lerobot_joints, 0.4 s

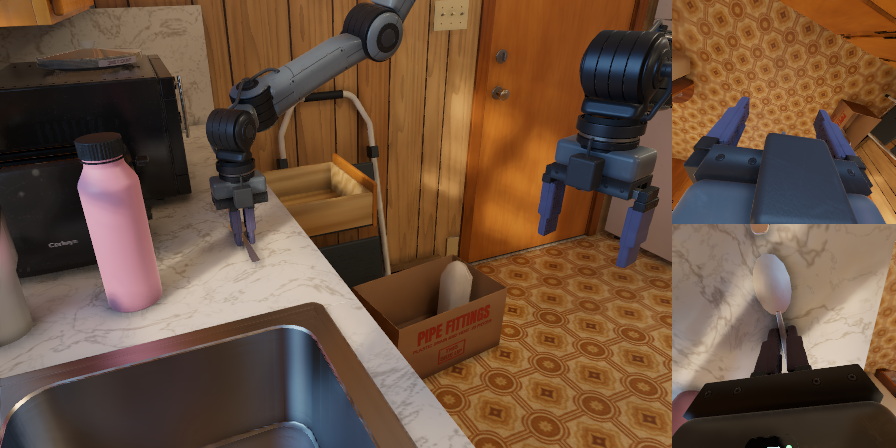R joints 28 9 -5 46 -31 -71 -47, 551 -274 922, 0 0 -100, -98 22 0, 13. L joints -20 7 -8 122 18 -102 -7, 309 242 1054, 0 0 -100, 0 -100 0, 94. Torso joints 786. Base. Camera 870 517 1343, -50 -75 -43, -82 57 -2
{"right_j1.pos": 28.0, "right_j2.pos": 8.6, "right_j3.pos": -5.2, "right_j4.pos": 45.5, "right_j5.pos": -31.4, "right_j6.pos": -70.5, "right_j7.pos": -47.1, "right_grip.pos": 14, "left_j1.pos": -20.0, "left_j2.pos": 6.8, "left_j3.pos": -8.0, "left_j4.pos": 122.2, "left_j5.pos": 17.6, "left_j6.pos": -102.0, "left_j7.pos": -7.4, "left_grip.pos": 100, "t1.pos": 786.0, "forward.pos": 0.0, "left.pos": 0.0, "turn_left.pos": 0.0}

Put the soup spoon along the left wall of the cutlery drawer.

{"right_j1.pos": 27.5, "right_j2.pos": 8.5, "right_j3.pos": -4.1, "right_j4.pos": 47.9, "right_j5.pos": -32.8, "right_j6.pos": -72.6, "right_j7.pos": -46.3, "right_grip.pos": 0, "left_j1.pos": -20.0, "left_j2.pos": 6.8, "left_j3.pos": -8.0, "left_j4.pos": 122.3, "left_j5.pos": 17.6, "left_j6.pos": -102.0, "left_j7.pos": -7.4, "left_grip.pos": 100, "t1.pos": 785.9, "forward.pos": 0.1, "left.pos": 0.1, "turn_left.pos": 0.0}
